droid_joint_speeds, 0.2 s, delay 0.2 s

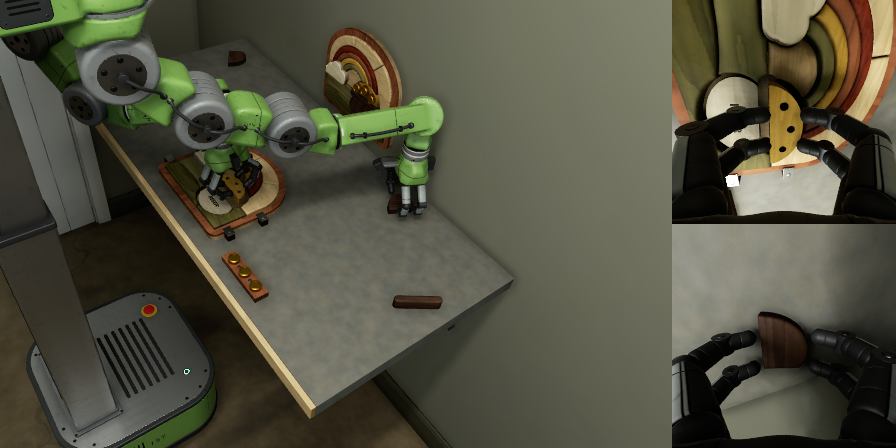R joints 14 44 13 34 145 109 65, 649 -338 12, 0 0 -100, 41 91 0, 53, tips 18 -35 134, 18 34 134, -18 34 134, -18 -34 133. L joints -58 -13 43 84 118 140 2, 321 -117 34, 16 0 -99, 99 2 16, 27, tips 19 23 130, 18 -21 130, -18 -21 130, -18 22 131. Torso joints 757. Base. Camera -167 -1005 984, 47 51 -72, 80 -59 10

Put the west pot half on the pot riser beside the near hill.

[0.01, 0.03, -0.01, -0.14, 0.08, -0.17, 0.07, 0.64, 0.000, 0.028, -0.012, 0.000, -0.024, -0.014, 0.000, -0.024, -0.013, 0.000, 0.024, -0.013, -0.01, 0.02, -0.10, 0.02, 0.08, -0.11, 0.10, 0.90, 0.000, 0.000, 0.000, 0.000, 0.000, 0.000, 0.000, 0.000, 0.000, 0.000, 0.000, 0.000, 0.016, 0.000, 0.000, 0.00]
